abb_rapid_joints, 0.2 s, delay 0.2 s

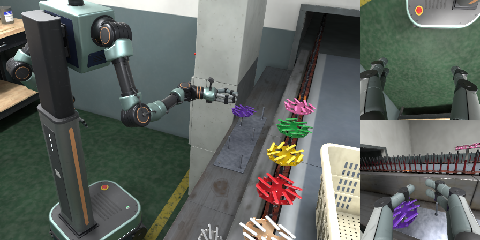R joints -12 26 107 117 59 -4, 499 -535 1028, 61 -79 0, -79 -61 0, 22, tips 0 -20 146, 12 19 146, -12 19 146. L joints -46 8 94 1 -42 4, 99 302 619, 10 7 -99, -99 3 -10, 126, tips 0 75 146, 12 -74 147, -12 -74 147. Torso joints 778. Base. Camera -669 -1292 1714, 62 59 -52, 70 -72 3
T_ROB_R: MoveAbsJ [-12.0,25.8,107.0,117.5,59.5,-4.0], vmax, fine, tool0;
T_ROB_R: g_MoveTo 22.0;
T_ROB_R: Set_thumb [0.0,-20.1,146.0];
T_ROB_R: Set_index [11.5,18.8,146.3];
T_ROB_R: Set_middle [-11.5,19.2,146.2];
T_ROB_L: MoveAbsJ [-46.1,8.3,93.8,1.4,-42.2,3.7], vmax, fine, tool0;
T_ROB_L: g_MoveTo 126.1;
T_ROB_L: Set_thumb [0.0,74.8,145.6];
T_ROB_L: Set_index [11.5,-73.6,146.7];
T_ROB_L: Set_middle [-11.5,-73.6,146.7];
Set_torso [777.9];
Set_base [0.0,0.0,0.0];

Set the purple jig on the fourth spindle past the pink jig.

T_ROB_R: MoveAbsJ [-6.5,8.7,93.6,96.6,56.3,3.5], vmax, fine, tool0;
T_ROB_R: Set_thumb [0.0,-20.2,146.0];
T_ROB_R: Set_index [11.5,18.8,146.2];
T_ROB_R: Set_middle [-11.5,19.7,146.3];
T_ROB_L: MoveAbsJ [-46.1,8.3,93.9,1.3,-42.2,3.7], vmax, fine, tool0;
Set_base [0.0,0.1,0.0];
